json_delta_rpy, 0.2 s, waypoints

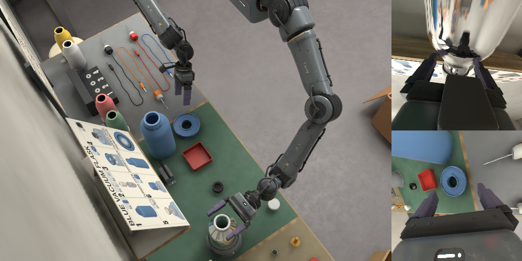R 388 48 127, 38 38 -84, -8 -90 -44, 94. L 575 624 232, 100 7 1, -7 100 0, 94. Camera 747 975 1627, -19 -44 -88, -84 53 -9

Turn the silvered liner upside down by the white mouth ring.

{"right": {"position": {"x": 0.0, "y": 0.1, "z": 0.0}}, "left": {"position": {"x": -0.1, "y": 0.0, "z": 0.0}, "grip": 0.57}}
